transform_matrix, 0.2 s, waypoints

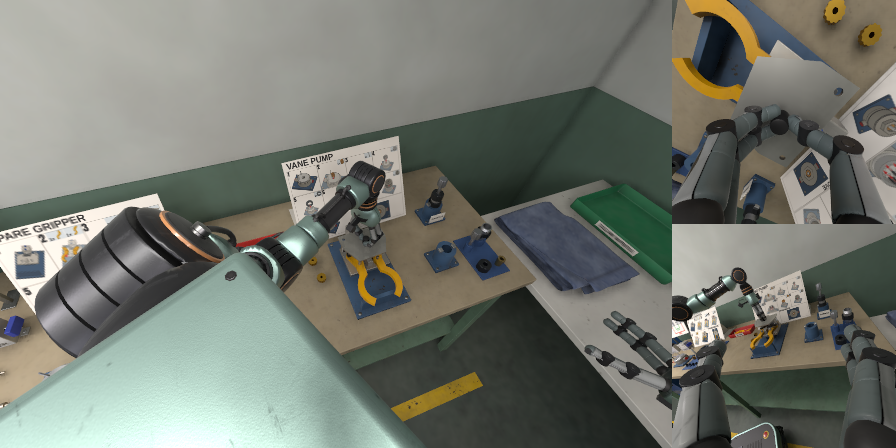R 600 -177 1147, 16 97 -16, 92 -21 -33, 126, tips 0 -75 146, 12 74 147, -12 74 147. L 528 363 1002, 1 -7 -100, -11 99 -7, 6, tips 0 11 142, 12 -12 145, -12 -13 145. Base. Head 46 51. Camera 108 55 1701, 44 45 -77, 72 -70 0
right matrix: 0.349 0.923 0.162 0.600 0.092 -0.206 0.974 -0.177 0.933 -0.325 -0.157 1.147; gripper: 0.126; thumb: 0.000 -0.075 0.146; index: 0.012 0.074 0.147; middle: -0.012 0.074 0.147
left matrix: -0.994 -0.111 0.010 0.528 -0.111 0.992 -0.067 0.363 -0.003 -0.068 -0.998 1.002; gripper: 0.006; thumb: 0.000 0.011 0.142; index: 0.012 -0.012 0.145; middle: -0.012 -0.013 0.145
base: 0.000 0.000 0.000
head: 0.799 0.883

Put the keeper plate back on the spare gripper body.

right matrix: 0.348 0.923 0.162 0.600 0.092 -0.206 0.974 -0.177 0.933 -0.325 -0.157 1.147
left matrix: -0.998 -0.058 0.011 0.530 -0.059 0.993 -0.098 0.365 -0.005 -0.099 -0.995 0.998; gripper: 0.000; thumb: 0.000 -0.016 0.126; index: 0.012 0.011 0.134; middle: -0.012 0.011 0.133
base: 0.000 0.000 -0.001
head: 0.795 0.884
